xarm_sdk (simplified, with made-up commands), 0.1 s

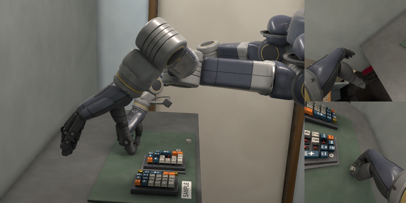R 561 -102 25, 0 -1 -100, 59 81 0, 5, tips 15 31 124, 16 59 125, 6 44 74, -9 40 66, -21 39 59. L 523 481 287, 0 0 -100, -100 0 0, 96, tips 15 12 123, 21 -106 124, 4 -106 125, -13 -107 122, -28 -104 102. Base. Camera 344 1189 607, 11 -95 -30, -99 -12 2
right.set_servo_cartesian([561.4, -101.8, 25.3, -179.8, 0.3, 144.0])
right.set_gripper_position(48)
right.move_thumb(15.0, 31.0, 124.4)
right.move_index(15.7, 59.1, 125.4)
right.move_middle(6.2, 43.8, 73.6)
right.move_ring(-9.5, 40.3, 65.7)
right.move_little(-21.1, 38.7, 59.2)
left.set_servo_cartesian([522.6, 481.1, 287.2, 179.9, 0.0, -90.0])
left.set_gripper_position(850)
left.move_thumb(15.1, 12.0, 123.1)
left.move_index(21.1, -105.7, 124.2)
left.move_middle(4.0, -106.2, 125.3)
left.move_ring(-12.5, -106.9, 121.5)
left.move_little(-28.1, -104.4, 102.2)
base.move(0.0, 0.0, 0.0)

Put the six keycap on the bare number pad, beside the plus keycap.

right.set_servo_cartesian([557.7, -99.8, 41.3, -179.8, 0.3, 147.8])
right.set_gripper_position(15)
right.move_thumb(15.1, 34.3, 123.4)
right.move_index(15.4, 58.2, 125.5)
right.move_middle(6.2, 43.7, 72.4)
right.move_ring(-10.5, 40.3, 64.7)
right.move_little(-21.1, 39.7, 58.2)
left.set_servo_cartesian([522.6, 481.0, 287.3, 179.9, 0.1, -90.0])
base.move(-0.1, 0.0, 0.0)
